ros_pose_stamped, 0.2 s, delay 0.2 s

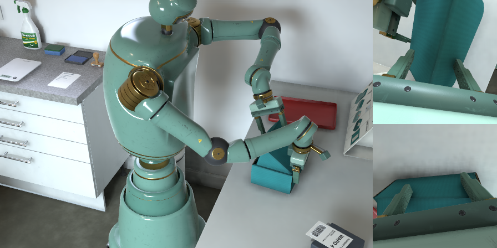R 583 -38 65, 3 25 -97, -12 -96 -25, 94. L 469 32 155, 40 -21 -89, -90 10 -43, 76. Base. Camera 666 -1429 1153, -29 78 -55, 94 33 -2
right_pose: {position: {x: 0.5829, y: -0.0383, z: 0.0645}, orientation: {x: -0.990, y: 0.062, z: -0.006, w: 0.128}}
right_gripper: {position: 0.0943}
left_pose: {position: {x: 0.4686, y: 0.0320, z: 0.1551}, orientation: {x: -0.635, y: 0.736, z: -0.218, w: 0.084}}
left_gripper: {position: 0.0761}
base: {forward: 0.0000, left: 0.0000, turn_left: 0.000}

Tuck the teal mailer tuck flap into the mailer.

right_pose: {position: {x: 0.5827, y: -0.0380, z: 0.0642}, orientation: {x: -0.990, y: 0.063, z: -0.006, w: 0.128}}
left_pose: {position: {x: 0.4826, y: 0.0309, z: 0.1261}, orientation: {x: -0.635, y: 0.736, z: -0.217, w: 0.083}}
left_gripper: {position: 0.0621}
